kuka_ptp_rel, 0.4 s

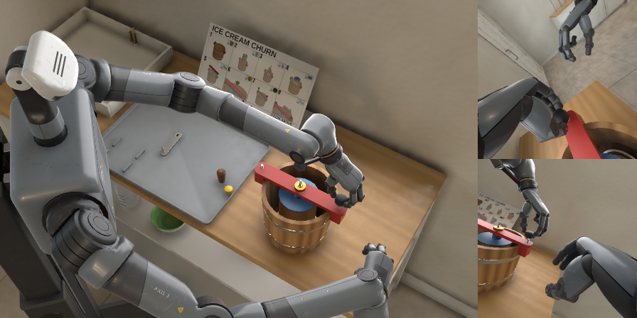R joints 42 41 -26 54 110 -58 -54, 694 -236 243, 5 49 -87, 68 62 38, 39, tips 17 19 124, 26 75 125, 6 75 124, -13 40 67. L joints 61 17 -55 60 58 -53 0, 702 -46 256, 0 2 -100, -67 74 1, 26, tips 16 -23 123, 25 -66 124, 6 -65 125, -14 -43 57. Torso joints 845. Base. Camera 260 -834 1572, 13 59 -79, 97 -23 -2

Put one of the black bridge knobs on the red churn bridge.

R: PTP_REL {A1 -0.08, A2 0.06, A3 -0.05, A4 0.26, A5 -0.05, A6 0.11, A7 0.16}
R: GRIP(39.3)
L: PTP_REL {A1 -0.35, A2 -0.79, A3 -0.33, A4 -1.15, A5 -0.25, A6 0.96, A7 -0.32}
L: GRIP(10.6)
